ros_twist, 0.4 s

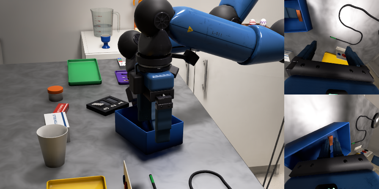R 611 65 34, -8 58 -81, -11 80 58, 15. L 679 229 128, 0 0 -100, 0 100 0, 94. Camera 970 1002 528, -30 -88 -37, -95 33 0

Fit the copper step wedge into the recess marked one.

right_twist: {linear: {x: -0.001, y: 0.005, z: 0.025}, angular: {x: -0.33, y: -0.04, z: 0.01}}
right_gripper: {position: 0.015}
left_twist: {linear: {x: 0.000, y: 0.000, z: 0.000}, angular: {x: 0.00, y: 0.00, z: 0.00}}
left_gripper: {position: 0.094}
